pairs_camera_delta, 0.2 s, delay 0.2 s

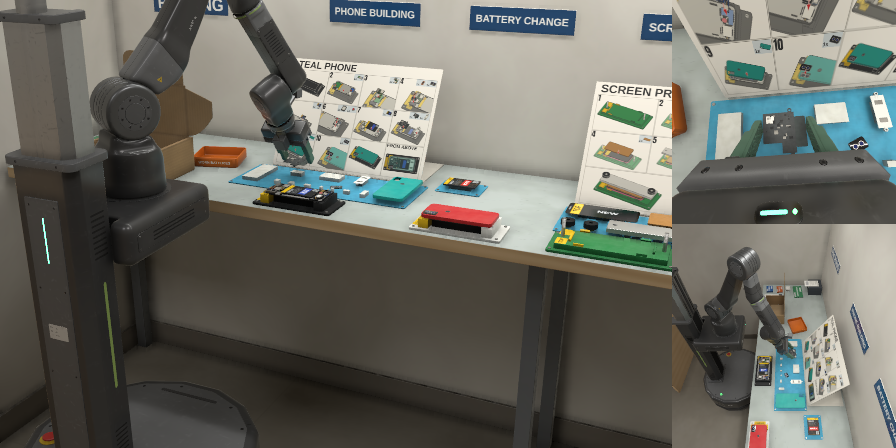R -98 -171 2082, 25 56 79, 91 15 -40, 62. Camera 646, 0 -93 -36

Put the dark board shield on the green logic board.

position x=-14 y=+31 z=-105 rotation rx=-0.1 ry=+0.0 rz=+0.1 grip=-5
